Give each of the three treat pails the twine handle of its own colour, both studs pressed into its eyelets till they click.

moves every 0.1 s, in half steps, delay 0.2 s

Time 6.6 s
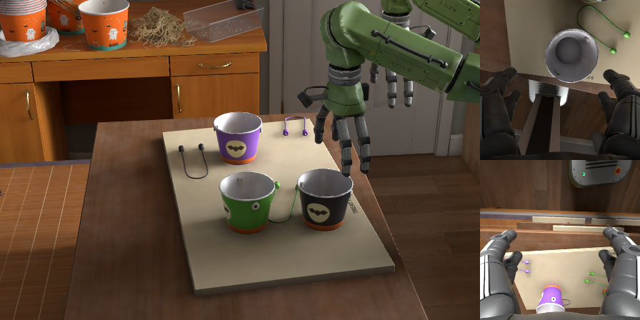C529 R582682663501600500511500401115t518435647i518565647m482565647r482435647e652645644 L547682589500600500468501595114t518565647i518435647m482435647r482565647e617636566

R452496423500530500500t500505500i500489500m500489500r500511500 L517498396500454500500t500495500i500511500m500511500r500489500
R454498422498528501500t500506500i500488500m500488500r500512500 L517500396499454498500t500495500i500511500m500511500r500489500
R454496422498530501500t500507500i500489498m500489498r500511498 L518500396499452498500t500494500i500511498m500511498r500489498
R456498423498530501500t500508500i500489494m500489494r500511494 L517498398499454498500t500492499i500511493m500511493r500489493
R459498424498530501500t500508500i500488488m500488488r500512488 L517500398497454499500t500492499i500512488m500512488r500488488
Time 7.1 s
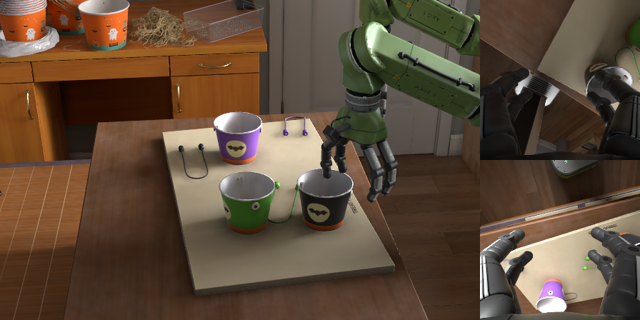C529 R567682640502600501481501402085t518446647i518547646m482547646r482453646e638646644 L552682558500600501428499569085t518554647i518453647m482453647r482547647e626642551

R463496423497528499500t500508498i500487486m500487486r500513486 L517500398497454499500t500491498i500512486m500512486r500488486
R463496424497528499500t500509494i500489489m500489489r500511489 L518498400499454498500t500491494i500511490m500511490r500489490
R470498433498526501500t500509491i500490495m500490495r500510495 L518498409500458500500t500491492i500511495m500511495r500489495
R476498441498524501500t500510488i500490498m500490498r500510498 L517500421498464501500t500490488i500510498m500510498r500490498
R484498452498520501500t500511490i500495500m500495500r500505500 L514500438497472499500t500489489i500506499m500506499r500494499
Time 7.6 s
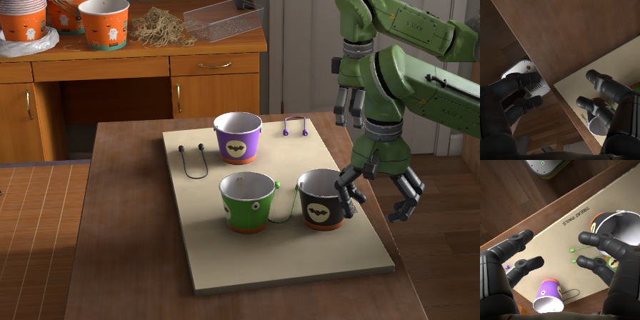C529 R557682620503600500456501410052t518460641i518529631m482529631r482471631e625645638 L557682532500600501406499534052t518539641i518471631m482471631r482529631e629643542

R487498464498514501500t500510493i500495500m500495500r500505500 L510496453497478499500t500490493i500505500m500505500r500495500
R493498481498508501500t500508497i500496500m500496500r500504500 L506496475500488500500t500493497i500504500m500504500r500496500
Rt500507499r500504500 L504498494500496500500t500494499
Rt500506500 Lt500495500
R504498503t500505500 Lt500496500
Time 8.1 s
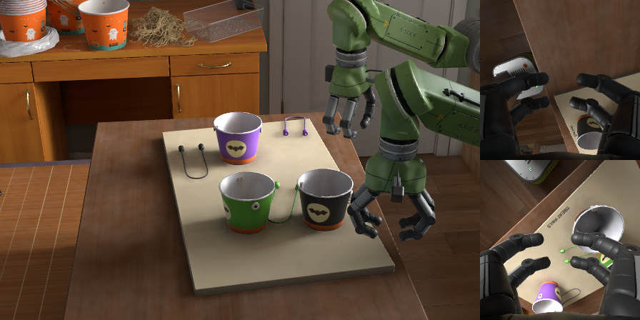C529 R553682612503600499446501416031t518474631i518521631m482521631r482479631e621645635 L559682521500600501402500517031t518527631i518479631m482479631r482521631e630644538

Rt500504500 Lt500495498i500507497m500507497r500493497
Rt500502498i500494498m500494498r500506498 Lt500498500i500501500m500501500r500499500
R503498501t500501499i500499500m500499500r500501500 Lt500497500i500504499m500504499r500496499
R503496501t500501500r500499500 L503498501t500499501i500497501m500497501r500503501
hold
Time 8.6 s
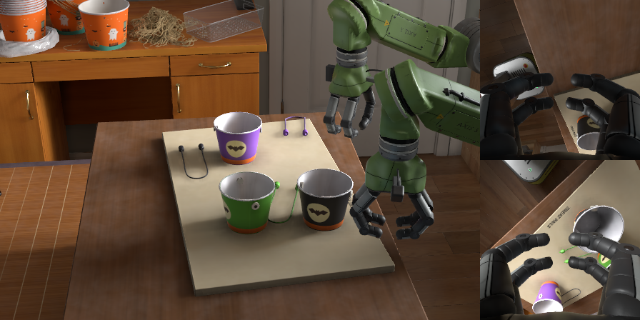C529 R554682612503600499446501416021t518480630i518517630m482517630r482483630e621646635 L559682521500600500402500517021t518520630i518484629m482484629r482516629e630644538

Li500497501m500497501r500503501
Ri500501500m500501500
hold
B501497498
B506487493
B512473485
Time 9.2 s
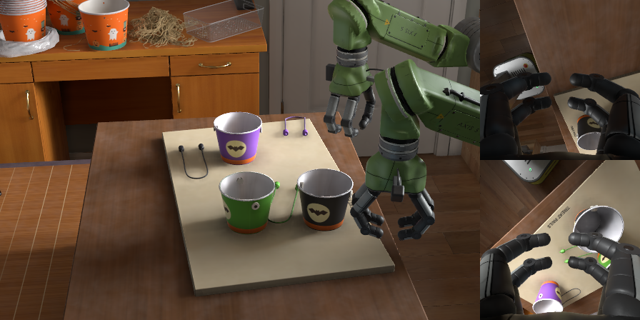C529 R554682612503600499446501416022t518481631i518519630m482519630r482481630e621645636 L559682521500600500402500518022t518519630i518481630m482481630r482519630e630644539

B517460479
B520452474
B523447471
R503500505 B523447470
B521451473
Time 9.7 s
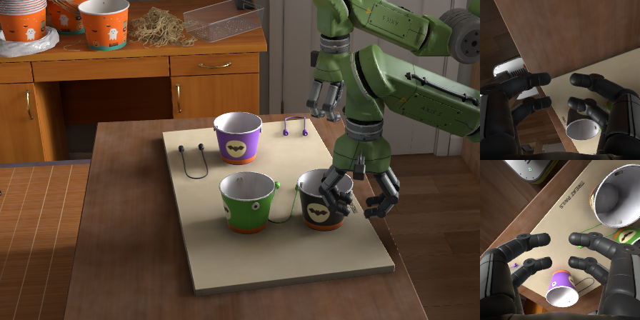C529 R545681633503600499441501419022t518481631i518519630m482519630r482481630e613645653 L545682542500600501403500523022t518519630i518481630m482481630r482519630e617643556

B517459478
B512471484
B506485491
B504492495
B508488492
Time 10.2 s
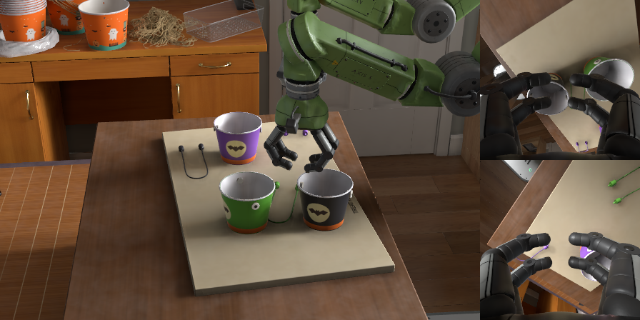C529 R534682668503600498434500425022t518481631i518519630m482519630r482481630e605645680 L526682578500600499405500532022t518519630i518481630m482481630r482519630e600644583

B517476484
B524463477
B529454472
B531450469
L500498509 B531452470
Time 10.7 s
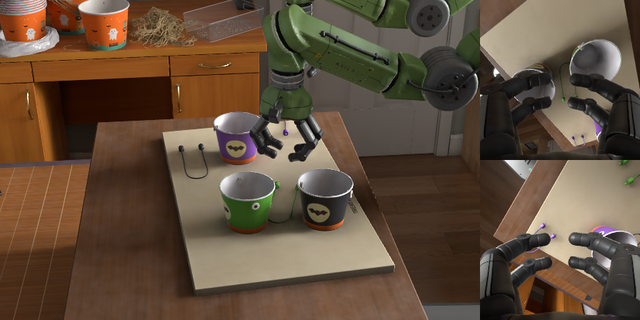C529 R529681685502600499430501429022t518481631i518519630m482519630r482481630e597645700 L515682596500600501407499537022t518519630i518481630m482481630r482519630e585643603

B528457473
B522466478
B514477485
B506490494
hold
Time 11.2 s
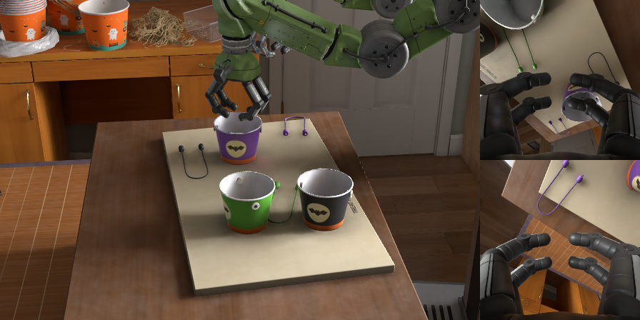C529 R518682723503600497423500436022t518481631i518519630m482519630r482481630e590645725 L496682636500600499412501547022t518519630i518481630m482481630r482519630e569644630

hold
hold
hold
hold
hold
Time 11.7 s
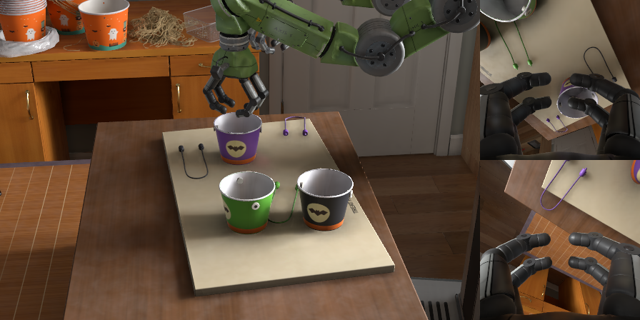C529 R519681723502600498423501437022t518481631i518519630m482519630r482481630e590645726 L496682635500600500412500547022t518519630i518481630m482481630r482519630e568644631

hold
hold
hold
R485502483500508500500 L499506471500488500500
R463508469500516500500e463500491 L494514445500474500500e496500482
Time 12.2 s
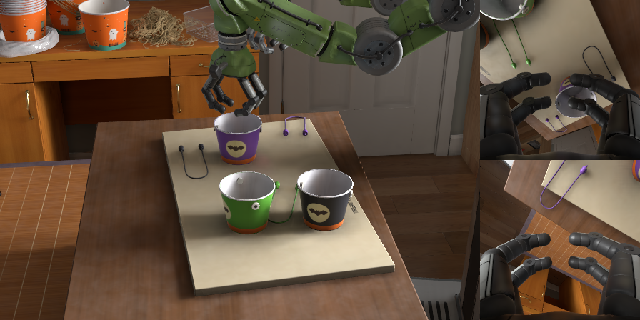C529 R518682724502600498423500437022t518481631i518519630m482519630r482481630e590645726 L495682637500600500412500547022t518519630i518481630m482481630r482519630e568644631

R447514459500522500500e454492487 L488520426500464500500
R441516451498526501500 L489524414500458500500
R439518447498530501500 L490524407500456500500
R436516446499530503500 L490522407498456501500
R437516448499530503500 L491524409498456501500
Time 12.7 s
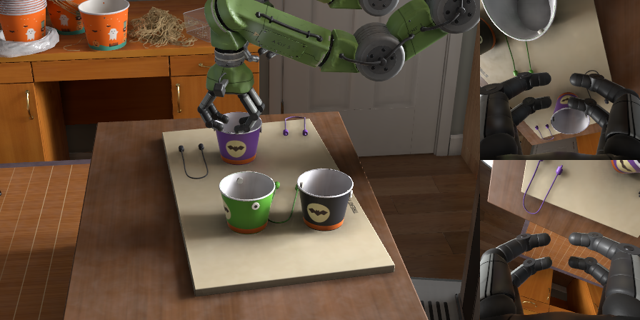C529 R508685716503600497414501449022t518481631i518519630m482519630r482481630e580645723 L493686622501600500403500524022t518519630i518481630m482481630r482519630e567645625

R440514449497528504500 L490522411499456503500
R444510454497526504500 L492518419499460503500
R450510460497524504500 L493516430498464501500
R464514471499518503500 L495518449498474501500
R479518484499510503500 L498520468498484501500
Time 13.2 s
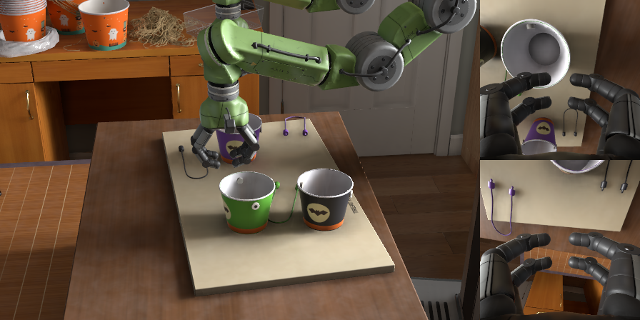C529 R491689701502600496403501474022t518481631i518519630m482519630r482481630e565640717 L490693597500600501401500483022t518519630i518481630m482481630r482519630e564645616

R492512493 L500512487498492501500
R500504500499502503500
hold
R504498503
hold
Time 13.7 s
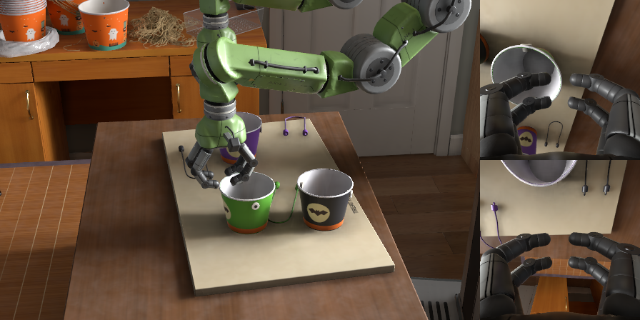C529 R485693696501600496401500483022t518481631i518519630m482519630r482481630e560637714 L489697589500600500405500469022t518519630i518481630m482481630r482519630e562645613

L503500501
R502498504
hold
hold
hold
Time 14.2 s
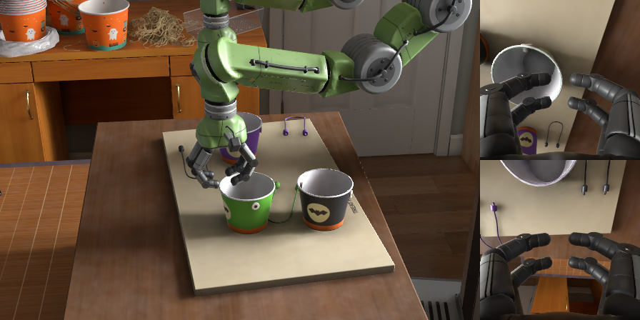C529 R485693696501600495401500483022t518481631i518519630m482519630r482481630e561637714 L489697589500600500405500469022t518519630i518481630m482481630r482519630e562645613

L506508504
L506520504
L505528502
L504528503
L504524503
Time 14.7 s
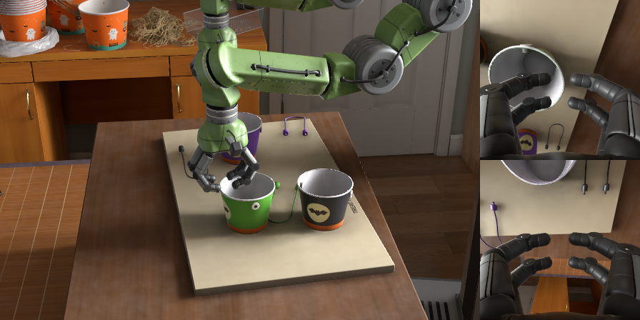C529 R485693697501600495401500483022t518481631i518519630m482519630r482481630e561637714 L490701589500600500405500470022t518519630i518481630m482481630r482519630e563646613

L504518503
L503508501
L503502501
hold
Lt500496500i500503500m500503500r500497500
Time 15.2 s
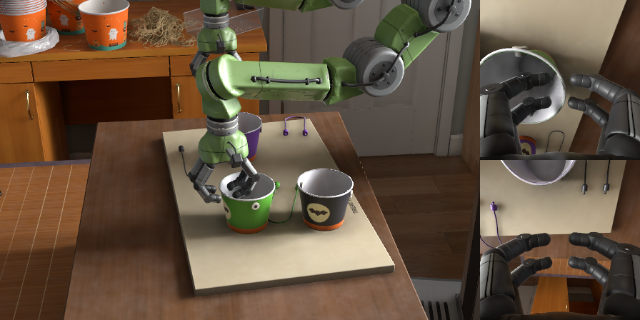C529 R485693697501600495401500483022t518481631i518519630m482519630r482481630e561637714 L490706589500600500405500470022t518519630i518481630m482481630r482519630e564647613

Lt500494500i500505500m500505500r500495500
hold
Lt500496500i500505500m500505500r500495500
Li500505500m500505500r500495500
Lt500497500i500505500m500505500r500495500
Lt500497500i500505500m500505500r500495500
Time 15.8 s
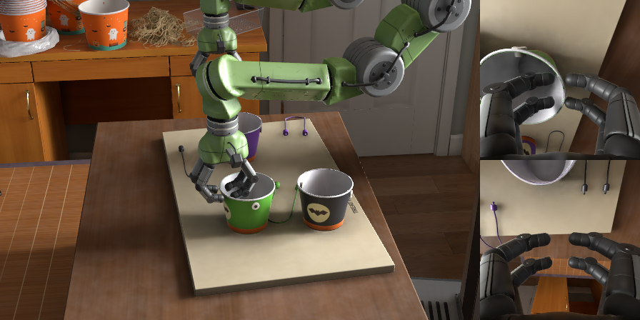C529 R485693696501600495401500483022t518481631i518519630m482519630r482481630e561637714 L490706589500600500405500470011t518513630i518486631m482486631r482514631e564647613

Lt500496500i500505500m500505500r500495500
Lt500496500i500502500m500500499r500500499
Lt500500499m500502499r500498499
Lt500499498i500505497m500505497r500495497
Lt500497497i500508495m500509496r500491496
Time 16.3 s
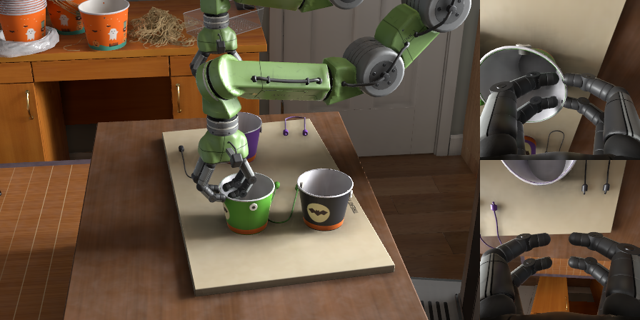C529 R485693697501600495401500483022t518481631i518519630m482519630r482481630e561637714 L490705589500600500405500469003t518509631i518491631m482490631r482510632e564647613

Lt500496497i500509494m500509495r500490495
Li500508495
hold
Lr500491495
hold
L500498500t500494496i500511493m500511493r500488493
L490498494t500489493i500518487m500519487r500481487
L478498486t500485489i500524480m500525481r500475480
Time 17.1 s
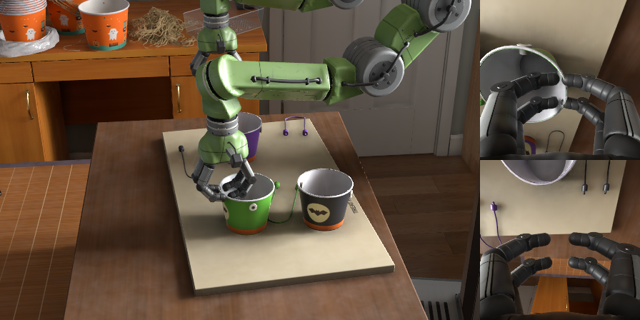C529 R485693697501600495401500483022t518481631i518519630m482519630r482481630e561637714 L490706589500600500405500469002t518509630i518491631m482491631r482510631e564647613

L472496483t500485489i500525480r500474480
L469496482
L474496484
L481498489t500488492i500520486m500520486r500479486
L490496494t500496498i500508496m500508496r500492496
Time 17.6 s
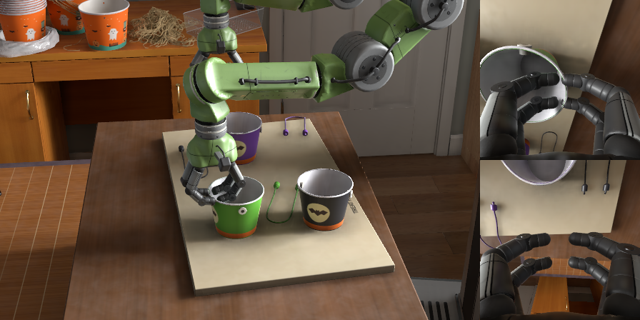C529 R485693696501600495401500483022t518481631i518519630m482519630r482481630e561637714 L484705585501600500405501470001t519509630i518491630m482491630r482510631e557642610

Lt500501500i500499500m500500501r500500501
Lt500502500m500499500r500501500
Lt500502500i500498500m500498500r500502500
Lt500503499i500497499m500497499r500503499
Lt500506500i500493500m500493500r500506500
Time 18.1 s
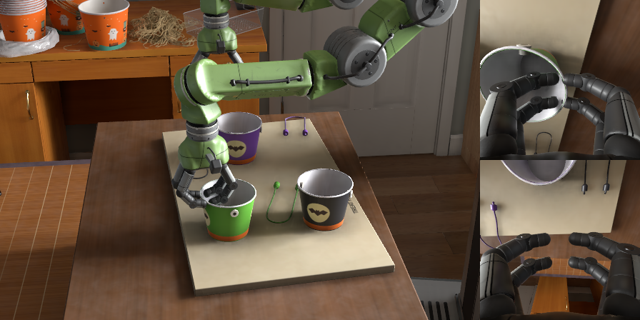C529 R485693697501600495401500483022t518481631i518519630m482519630r482481630e561637714 L481705583500600500405500469004t519510630i518490631m482490631r482511631e554640609

Lt500507501i500491500m500492500r500508500
Lt500506501r500506500
Li500496500
hold
hold
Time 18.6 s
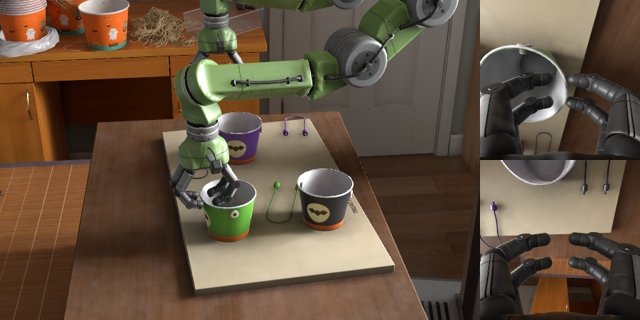C529 R485693696501600495401500483022t518481631i518519630m482519630r482481630e561637714 L481705583500600500405500470019t519518630i518482631m482483631r482518631e554640609

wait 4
L504498503
hold
hold
hold
L504470503
L503444507
L513438531500504500500
R504496503 L525448557500510500500
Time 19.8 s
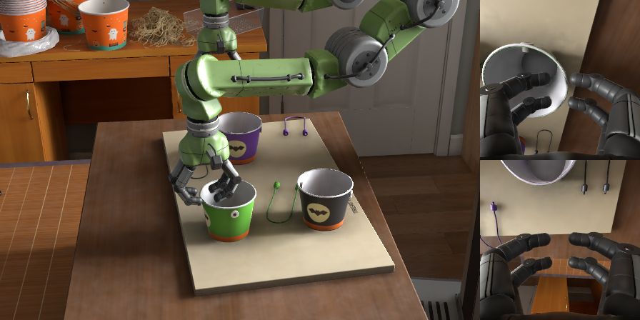C529 R485693696501600495401500483022t518481631i518519630m482519630r482481630e561637714 L481701583500600500405499469022t519519630i518481631m482481631r482519631e555640609

R504494503 L533470577500514500500
R504494503 L536488589501516497500
L537498595501518497500
R503496501 L536500594501518497500
R503494501 L538502593501518497500
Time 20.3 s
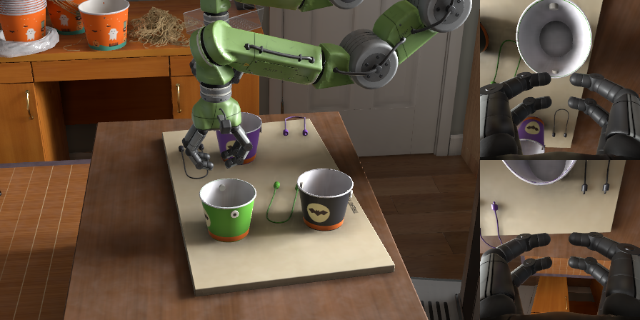C529 R485692697501600495401500483022t518481631i518519630m482519630r482481630e561637714 L488693604499600500402499482022t519519630i518481631m482481631r482519631e563645619

R503494501 L537502591500516500500
R503494501 L537500591500516500500
L538500593502518499500
R503494501 L536500594502518499500
L536502594502516499500
